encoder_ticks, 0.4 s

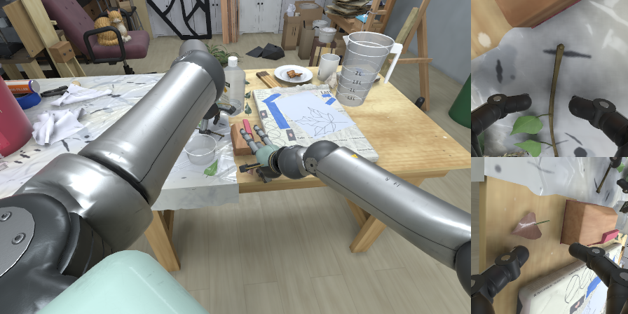R joints 79 -14 -99 60 -31 -13 93, 587 351 45, 35 65 -67, 31 60 74, 42, tips 0 -31 145, 23 101 130, 0 28 147, -23 101 130. L joints 94 18 116 42 65 17 -139, 643 596 21, 14 9 -99, -95 -26 -16, 35, tips 0 28 129, 23 -100 131, 0 -25 131, -23 -101 131. Torso joints 665. Camera 120 56 595, 56 45 -70, 63 -77 0
2944,1885,925,2726,1693,1896,3103,42,0,-31,145,23,101,130,0,28,147,-23,101,130,3115,2249,3370,2522,2786,2244,461,35,0,28,129,23,-100,131,0,-25,131,-23,-101,131,665

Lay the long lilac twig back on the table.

2968,1983,947,2947,1709,1721,3201,53,0,-36,145,23,102,130,0,35,146,-23,102,130,3191,2187,3295,2658,2844,2219,414,46,0,32,129,23,-102,129,0,-30,131,-23,-102,129,665
